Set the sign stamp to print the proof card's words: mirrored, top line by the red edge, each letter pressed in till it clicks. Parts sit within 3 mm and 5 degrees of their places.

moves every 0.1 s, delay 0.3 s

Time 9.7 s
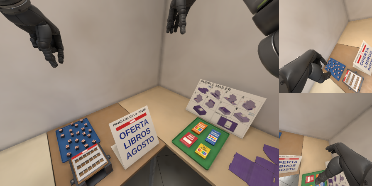C529 R534498370500600500485500599096t515488623i521606624m504606625r487607622l472604602e570503303 L439518337500600500514500401014t515473624i515433625m506456574r490460566l478461560e395524279 E491529

B482528416
B482527418
B484526423
B485525426
B485524429
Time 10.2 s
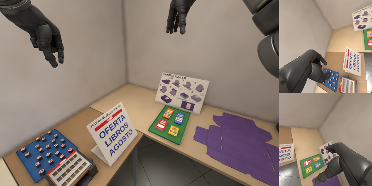C529 R534498371500600500485500599096t515488623i521606624m504606625r487607622l472604602e570503303 L439518337500600500514500401014t515473624i515433625m506456574r490460566l478461560e395524279 E491529

B485522434
B487519441
B488518446
B490515453
B491513459
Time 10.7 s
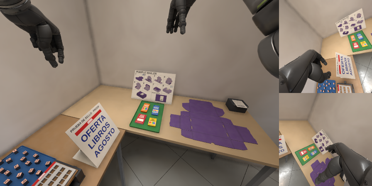C529 R534498371500600500485500599096t515488623i521606624m504606625r487607622l472604602e571503300 L439518337500600500514500401014t515473624i515433625m506456574r490460566l478461560e395524281 E491529

B492511465
B493509472
B495507480
B497504488
hold
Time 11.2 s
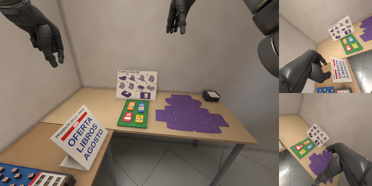C529 R534498371500600500485500599096t515488623i521606624m504606625r487607622l472604602e571503301 L439518337500600500514500401014t515473624i515433625m506456574r490460566l478461560e395524280 E491529

hold
hold
hold
hold
hold
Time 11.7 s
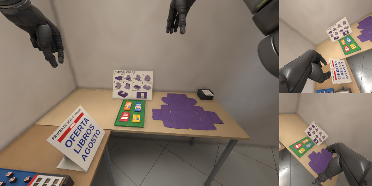C529 R534498371500600500485500599096t515488623i521606624m504606625r487607622l472604602e571503300 L439518337500600500514500401014t515473624i515433625m506456574r490460566l478461560e395524281 E491529

hold
hold
hold
E502501
E516505
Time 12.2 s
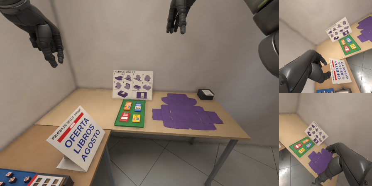C529 R534498370500600500485500599096t515488623i521606624m504606625r487607622l472604602e571502300 L439518336500600500514500401014t515473624i515433625m506456574r490460566l478461560e395524281 E491529

E543512
E578522
E610531
E633538
E645541
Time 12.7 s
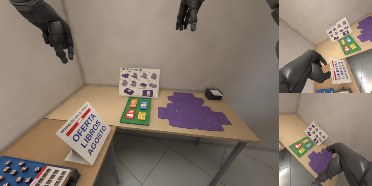C531 R547497367500600500495500600096t515488623i521606624m504606625r487607622l472604602e578502293 L449517342500600500505500400014t515473624i515433625m506456574r490460566l478461560e401524291 E497531

E642540
E626535
E598528
E561517
hold
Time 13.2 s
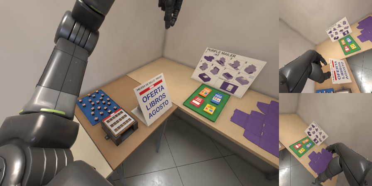C542 R625493307500600500559500581096t515488623i521606624m504606625r487607622l472604602e602498231 L534513351500600500441500420014t515473624i515433625m506456574r490460566l478461560e464519342 E536542

hold
hold
hold
hold
hold
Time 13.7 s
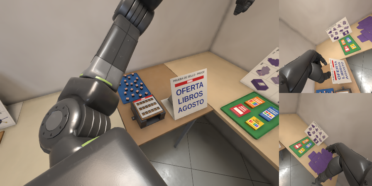C546 R641492272500600500579500561096t515488623i521606624m504606625r487607622l472604602e598496204 L565512338500600500421500439014t515473624i515433625m506456574r490460566l478461560e496518349 E552547

hold
L500502503499498500500
L503509515495492500500
L506522533490484500500
L508537554485474500500e493520510
L505554574482465500500e489525513
L496572591481456501500e486531514
L481590603482448503500e482537514
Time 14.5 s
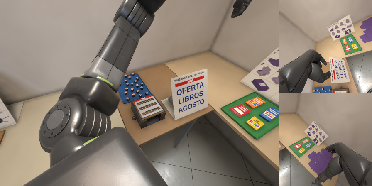C546 R642492271500600500579500561096t515488623i521606624m504606625r487607622l472604602e598496205 L567516344500600493428495431014t515473624i515433625m506456574r490460566l478461560e496521350 E552547

L459605609485442506500e479539513
L434613608490439508500e476541512
L410616600496438511500e473539509
L389610586502440515500e473536506
L375595568506445517500e473531504
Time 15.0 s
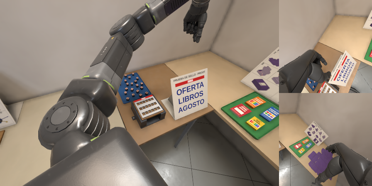C546 R641491271500600500579500561096t515488623i521606624m504606625r487607622l472604602e598496204 L562554388513593467497467406014t515473624i515433625m506456574r490460566l478461560e488536356 E552547

L372576550509452518500e474526501
L381555533511461517500
L399536520510470516500
L425520511508479512500
L455510504506487508500
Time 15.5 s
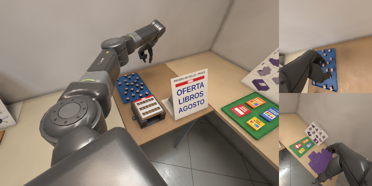C546 R641491271500600500579500561096t515488623i521606624m504606625r487607622l472604602e598496203 L508607430516598485583479449014t515473624i515433625m506456574r490460566l478461560e475554359 E552547

L482503500
hold
hold
hold
hold
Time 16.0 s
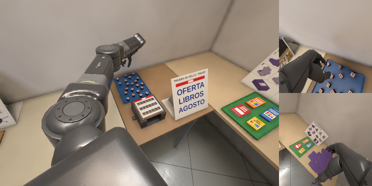C546 R642491271500600500579500561096t515488623i521606624m504606625r487607622l472604602e599496204 L474619437500600500598500479014t515473624i515433625m506456574r490460566l478461560e468559359 E552547

hold
hold
L501497498
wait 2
L500498498
hold
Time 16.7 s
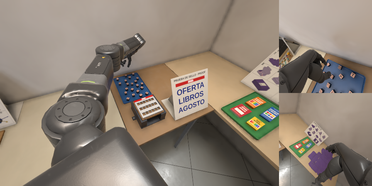C546 R642491271500600500579500561096t515488623i521606624m504606625r487607622l472604602e598496204 L474618437500600500598500479014t515473624i515433625m506456574r490460566l478461560e468559359 E552547

hold
L499498499500506500500
L498498501500515500500
L496499505500527500500
L495500508500538500500
L494508509500544500500e456494492
L494519509500544500500
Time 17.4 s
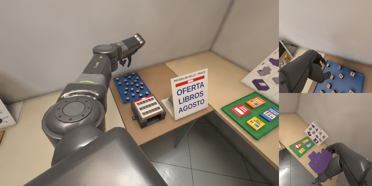C546 R642491271500600500579500561096t515488623i521606624m504606625r487607622l472604602e598496204 L474618437500600500595500470014t515473624i515433625m506456574r490460566l478461560e463559359 E552547

L496539507500539500500
L497553506500532500500
L498547503500518499500
L499531501501507499500
L501514499
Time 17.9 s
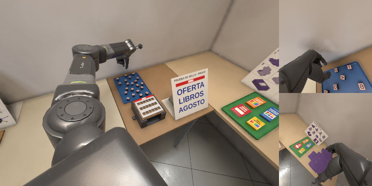C546 R642491271500600500579500561096t515488623i521606624m504606625r487607622l472604602e598496204 L472624442499600499559500419014t515473624i515433625m506456574r490460566l478461560e446558355 E552547

L500504498
hold
hold
hold
hold
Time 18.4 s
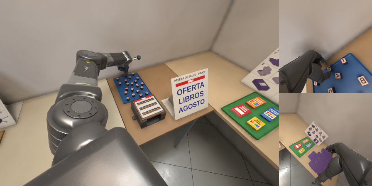C546 R642491271500600500579500561096t515488623i521606624m504606625r487607622l472604602e598496204 L472641443500600500539500408014t515473624i515433625m506456574r490460566l478461560e447563355 E552547

hold
L500499499
hold
L500498499
hold
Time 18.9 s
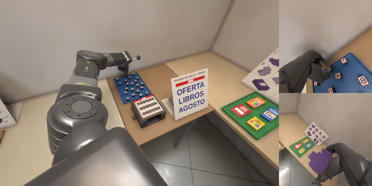C546 R642491271500600500579500561096t515488623i521606624m504606625r487607622l472604602e598496204 L472642443500600500539500408014t515473624i515433625m506456574r490460566l478461560e447563355 E552547

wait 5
L500501498
L500505498500501500500
L500507498
L500507499t500497500i500502500
L500504499t500494500i500504500
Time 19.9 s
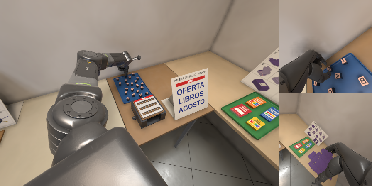C546 R642491271500600500579500561096t515488623i521606624m504606625r487607622l472604602e598496204 L472642444500600500539500408014t515473624i515433625m506456574r490460566l478461560e447563355 E552547

L500502498
Lt500495500i500504500
Li500504500
Lt500500499i500501500
L499497499t500495498i501505498m500500499r500500499l501500499
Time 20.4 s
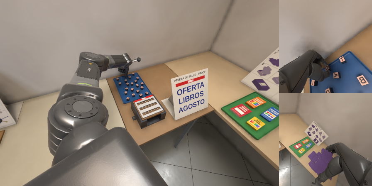C546 R642491271500600500579500561096t515488623i521606624m504606625r487607622l472604602e598496204 L472646443500600500538500408007t515468624i515436625m506456574r490460566l478461560e449565355 E552547

L499494499t501489497i502510497m500500497r500500497l501500497
L500487498t501486496i502513496
L503472495m500500497r500500497l501500497
L506458489t501487496i502513496m500500497r500500497l501500497
L514449476m500500497r500500497
